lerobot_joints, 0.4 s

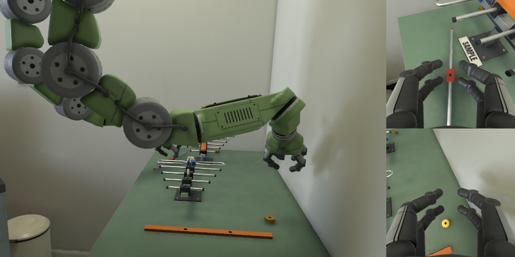R joints 30 -9 51 61 64 -91 61, 606 -333 176, 64 30 -70, 42 -91 0, 26, tips 18 -21 147, 18 21 147, -18 21 146, -18 -21 147. L joints 0 -2 37 49 -9 -52 138, 662 265 54, 64 28 -72, 39 -92 0, 29, tips 18 22 147, 18 -23 147, -18 -22 147, -18 22 146. Torso joints 803. Base. Camera -178 -788 444, 66 72 -20, 74 -67 4
{"right_j1.pos": 30.2, "right_j2.pos": -9.0, "right_j3.pos": 51.0, "right_j4.pos": 60.6, "right_j5.pos": 63.7, "right_j6.pos": -90.5, "right_j7.pos": 61.1, "right_grip.pos": 21, "right_thumb_x.pos": 18.4, "right_thumb_y.pos": -21.2, "right_thumb_z.pos": 146.9, "right_index_x.pos": 18.4, "right_index_y.pos": 20.7, "right_index_z.pos": 146.8, "right_middle_x.pos": -18.4, "right_middle_y.pos": 21.3, "right_middle_z.pos": 146.3, "right_ring_x.pos": -18.4, "right_ring_y.pos": -21.0, "right_ring_z.pos": 146.5, "left_j1.pos": -0.2, "left_j2.pos": -1.6, "left_j3.pos": 36.7, "left_j4.pos": 48.8, "left_j5.pos": -9.3, "left_j6.pos": -52.3, "left_j7.pos": 137.8, "left_grip.pos": 23, "left_thumb_x.pos": 18.4, "left_thumb_y.pos": 22.5, "left_thumb_z.pos": 146.7, "left_index_x.pos": 18.4, "left_index_y.pos": -22.7, "left_index_z.pos": 146.9, "left_middle_x.pos": -18.4, "left_middle_y.pos": -22.4, "left_middle_z.pos": 146.5, "left_ring_x.pos": -18.4, "left_ring_y.pos": 22.1, "left_ring_z.pos": 146.4, "t1.pos": 803.4, "forward.pos": 0.0, "left.pos": 0.0, "turn_left.pos": 0.0}

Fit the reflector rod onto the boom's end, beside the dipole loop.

{"right_j1.pos": 30.2, "right_j2.pos": -9.0, "right_j3.pos": 51.0, "right_j4.pos": 60.6, "right_j5.pos": 63.8, "right_j6.pos": -90.6, "right_j7.pos": 61.1, "right_grip.pos": 20, "right_thumb_x.pos": 18.4, "right_thumb_y.pos": -21.3, "right_thumb_z.pos": 146.9, "right_index_x.pos": 18.4, "right_index_y.pos": 20.8, "right_index_z.pos": 146.7, "right_middle_x.pos": -18.4, "right_middle_y.pos": 20.6, "right_middle_z.pos": 146.2, "right_ring_x.pos": -18.4, "right_ring_y.pos": -20.5, "right_ring_z.pos": 146.4, "left_j1.pos": 0.2, "left_j2.pos": 1.5, "left_j3.pos": 33.1, "left_j4.pos": 45.8, "left_j5.pos": -11.7, "left_j6.pos": -48.2, "left_j7.pos": 138.2, "left_grip.pos": 13, "left_thumb_x.pos": 18.4, "left_thumb_y.pos": 15.8, "left_thumb_z.pos": 146.7, "left_index_x.pos": 18.4, "left_index_y.pos": -15.4, "left_index_z.pos": 146.9, "left_middle_x.pos": -18.4, "left_middle_y.pos": -16.2, "left_middle_z.pos": 146.5, "left_ring_x.pos": -18.4, "left_ring_y.pos": 17.9, "left_ring_z.pos": 146.4, "t1.pos": 803.4, "forward.pos": 0.0, "left.pos": 0.1, "turn_left.pos": 0.0}
